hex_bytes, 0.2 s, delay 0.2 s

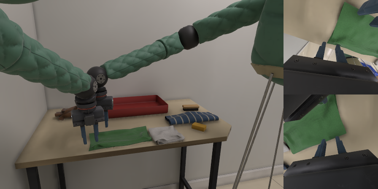R -175 364 792, 3 100 0, -100 3 -7, 32. L -195 373 678, 3 100 2, 92 -3 39, 32. Base. Camera 417, 0 28 96, 100 0 0

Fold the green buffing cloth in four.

80B8A582A81480270CB638097FF8067FE7FB830B5B800800800
